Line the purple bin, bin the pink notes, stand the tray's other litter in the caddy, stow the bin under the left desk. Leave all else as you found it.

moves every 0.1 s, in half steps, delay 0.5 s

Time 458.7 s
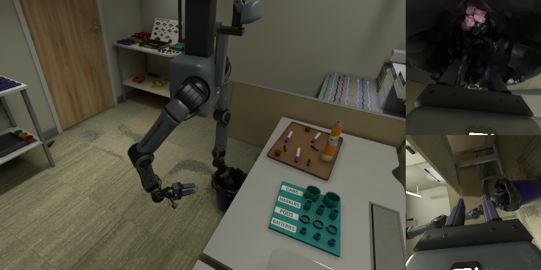C534 R498761501593510536491599497040e437669461 L566826587548587514472500596060e539688595

R500460500e500458502 L500460500e500458500
R500460500e500460502 L500460500e498460498
R500464502e504464506 L500464500e488462486
R500478500e508474512 L500478500e469470467
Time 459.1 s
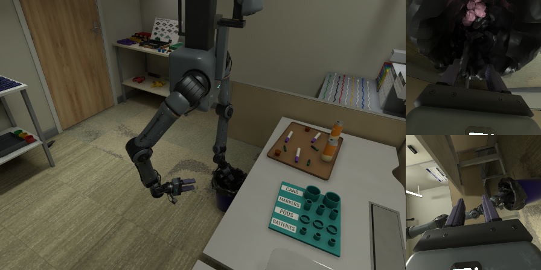C534 R498750501593510536490599497040e437659459 L566815587548587514472500596060e543678598

L498492498e475486475
R500500498 Le494498494
hold
hold
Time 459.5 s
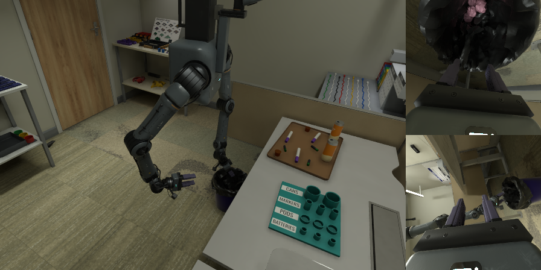C534 R498741501593510536490599497040e437651460 L566806587548587514472500596060e542669598

hold
R496486494508500502495 L494482500
R492474490516498506500 L490464500e550484577
R492470492518498508500 L492454502e540482577
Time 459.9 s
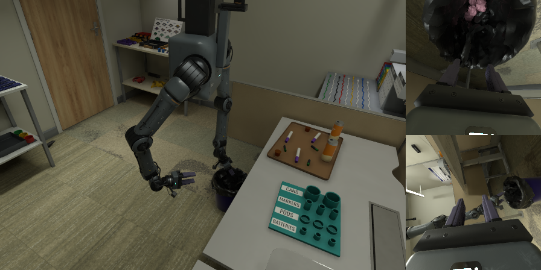C534 R498740501593510536490599497040e438649461 L565804587548587514472500596060e538668594

R492468490520498508500 L482456498e523484561
R488458484526496509500 L452462493
R488448480530496511500 L422470492
R491446478532494511500 L406476490
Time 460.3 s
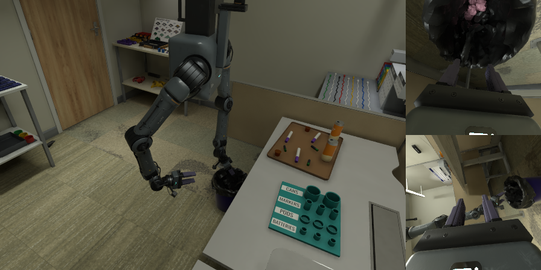C534 R497738500592510537489599501040e436647458 L565802587548587514472500596060e544666603

R498448480534494513500 L404480492
R508450484534492515500 L408480494e472508491
R512450484532490515500 L418482494e476506489
R518454482530490515500 L454490497
